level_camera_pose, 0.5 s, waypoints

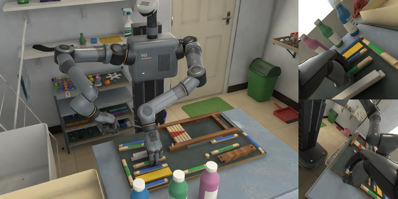R -214 764 970, 0 100 0, 93 0 37, 22, tips 17 27 123, 25 66 124, 6 66 124, -13 41 66. L -9 833 848, 0 100 0, -34 0 94, 14, tips 17 -30 124, 25 -61 124, 6 -61 124, -13 -40 67. Base. Camera 1748, -1 52 86, 100 2 0
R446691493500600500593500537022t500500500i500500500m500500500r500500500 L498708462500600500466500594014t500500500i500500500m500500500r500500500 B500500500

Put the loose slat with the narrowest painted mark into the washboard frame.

R447691492500600500593500537022m500499500 L498700462500600500467500594000t500492498i500504499m500504499r500500494
